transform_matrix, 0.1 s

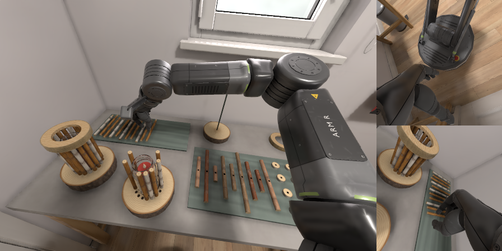R 550 -59 943, 7 -17 -98, 77 63 -5, 6, tips 15 32 124, 15 62 126, 6 43 74, -10 40 66, -21 39 60. L 220 263 639, 16 45 -88, 38 79 48, 96, tips 15 12 123, 21 -106 124, 4 -106 125, -13 -107 122, -28 -104 102. Base. Head -24 32. Camera 158 -36 1272, 68 -35 -65, -40 -91 7
right matrix: -0.629 0.775 0.068 0.550 0.758 0.630 -0.167 -0.059 -0.172 -0.054 -0.984 0.943; gripper: 0.006; thumb: 0.015 0.032 0.124; index: 0.015 0.062 0.126; middle: 0.006 0.043 0.074; ring: -0.010 0.040 0.066; little: -0.021 0.039 0.060
left matrix: -0.912 0.376 0.161 0.220 0.407 0.793 0.454 0.263 0.043 0.480 -0.876 0.639; gripper: 0.096; thumb: 0.015 0.012 0.123; index: 0.021 -0.106 0.124; middle: 0.004 -0.106 0.125; ring: -0.013 -0.107 0.122; little: -0.028 -0.104 0.102
base: 0.000 0.000 0.000
head: -0.423 0.558

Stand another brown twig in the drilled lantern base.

right matrix: -0.753 0.656 0.051 0.588 0.651 0.754 -0.094 -0.064 -0.100 -0.037 -0.994 0.906; index: 0.016 0.061 0.125
left matrix: -0.912 0.376 0.161 0.220 0.407 0.793 0.454 0.263 0.044 0.480 -0.876 0.639
